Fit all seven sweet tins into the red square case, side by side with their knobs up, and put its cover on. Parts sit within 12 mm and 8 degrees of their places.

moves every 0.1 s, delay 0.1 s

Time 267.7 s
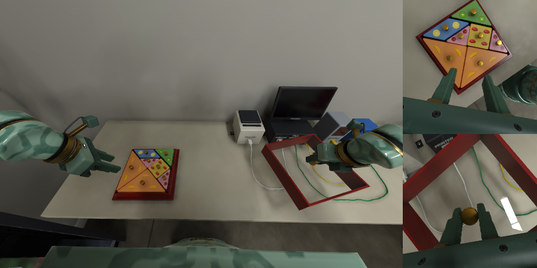C548 R594605314506592538599500486025e639539241 L425595303526594523569499427043e362540236 E501549

R440499503500486501500 L454477495e501519462
R440498502500486501500 L461480496
R441498503500486500500 L473489497
R441499503500485500500e476496554 L486499499
R440499503500485500500e470496555 L495504500
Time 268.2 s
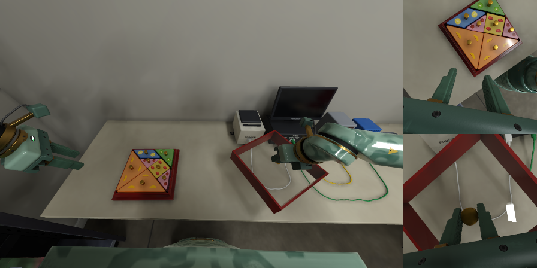C548 R563606315496592538599500511025e631538268 L409587301526594523569499427043e363546224 E501549

R441498503500486500500e466498552
R440498503500486500500e461498550
R440498503500486501500
R440498503500486501500 L500500499501500500500
R441499502500486501500
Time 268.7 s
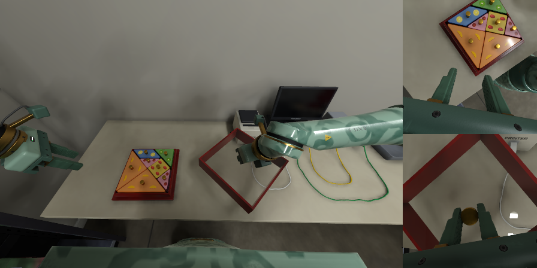C548 R532605316486593535594501535025e610537292 L409588301526594523569499427043e363546224 E501549

R441499502501486500500
R441498503501486500500e451501527 L500499500
R440498503500486500500e449500523
R440498503500486501500e450501518
R441498503500486501500e450502514
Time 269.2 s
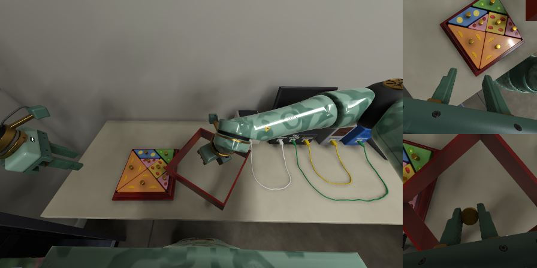C548 R500606317478593531582501557025e584539306 L409588301526594524569499427043e363546223 E501549

R441498504501486501500
R441498504501486500500
R441498504500486500500
R441498503500486501500
R441498503501486501500
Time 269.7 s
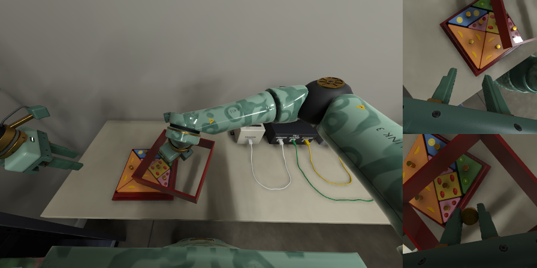C548 R469606317471593523565501576025e557541309 L409588301526594524569499427043e364546223 E501549

R442498504501487501500
R443499504501487501500
R450503503500489501500
R462509503500491501500
R477511503501494501500
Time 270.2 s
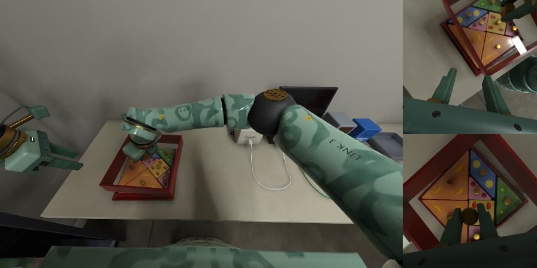C548 R442608317466593516547502588025e533545303 L409588301526594524569499427043e364546224 E501549

R491509503
R499505503
hold
hold
R501498500
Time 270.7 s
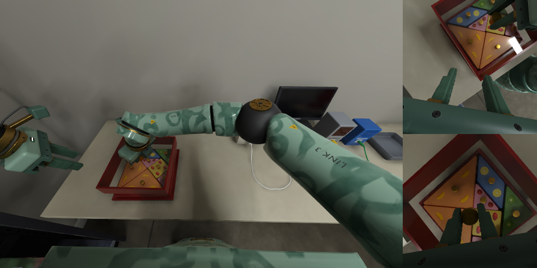C548 R440611318465592516545501589025e530547302 L409588301526594524569499427043e364546223 E501549

hold
R501500500500500499500
R502503500499498499500
R502507500499497499500
R501511501
R501513500
R501513499
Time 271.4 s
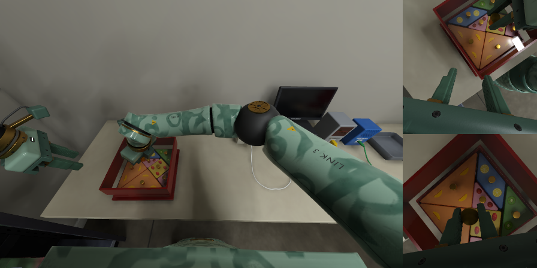C548 R440615318466593514542501591025e530550301 L409588301526594524569499427043e363546223 E501549

R501511499
R500511499
R500510499
R501510499
R501509499
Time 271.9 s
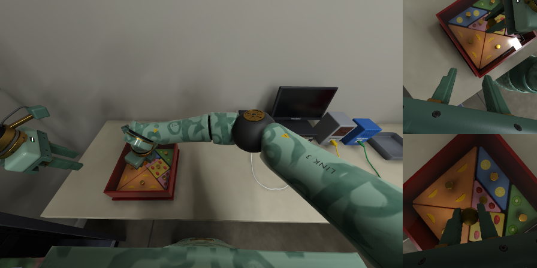C548 R440622318466593515543501590025e529554300 L409588301526594524569499427043e364546223 E501549

R500507500
R500503500
hold
hold
R501501500500500500518
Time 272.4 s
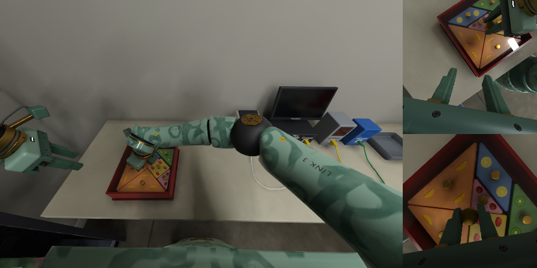C548 R440624318466593515543501590025e529555300 L409588301526594524569499427043e364546223 E501549

hold
hold
hold
R501495499
R503482499
R510470498
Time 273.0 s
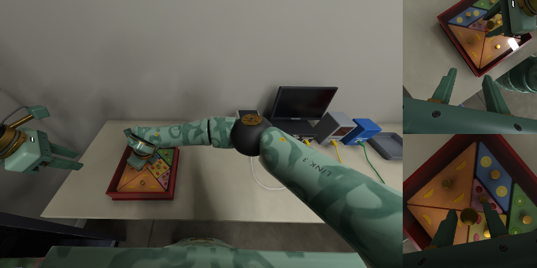C548 R440623318466593515543501590043e530553301 L409588301526594524569499427043e364546223 E501549

R523465496
R537467494
R544469493
R547471492
R548473492
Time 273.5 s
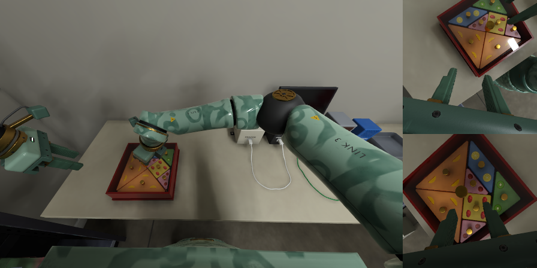C548 R456607316466593515543501591043e549541308 L409588301526594524569499427043e363546223 E501549

R549474492
R549474492
R548475492
R547476492
R543478493
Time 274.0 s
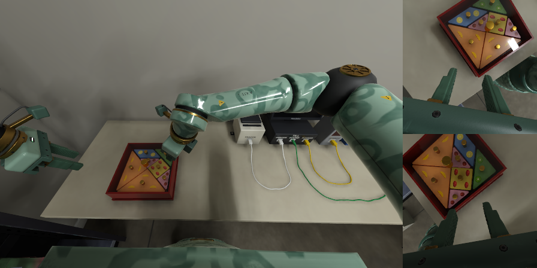C548 R480594313466593515542501591043e574532308 L409588301526594524569499427043e363546223 E501549

R537481494
R527487496
R514497498
R504503499
hold
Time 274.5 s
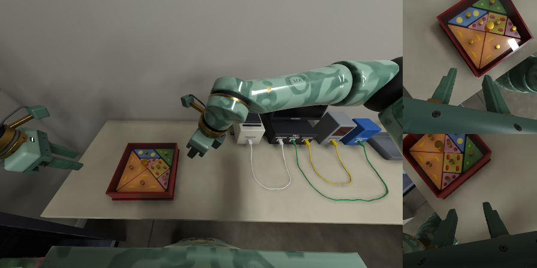C548 R494587311466593515542501591043e586529305 L409588301526594524569499427043e363546224 E501549

hold
hold
hold
hold
hold
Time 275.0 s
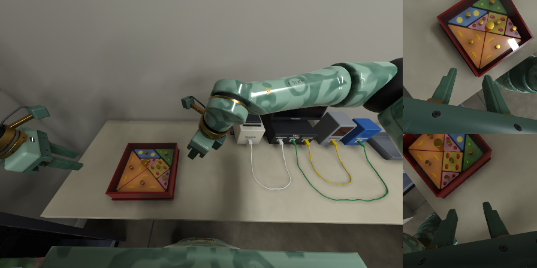C548 R494588311466593515542501591043e586529305 L409588301526594524569499427043e363546224 E501549

hold
hold
hold
hold
hold
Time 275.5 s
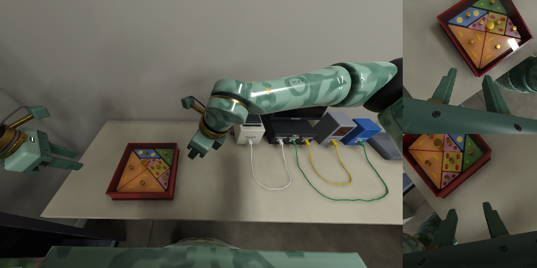C548 R494588311466593515542501591043e586529305 L409588301526594524569499427043e363546224 E501549

done
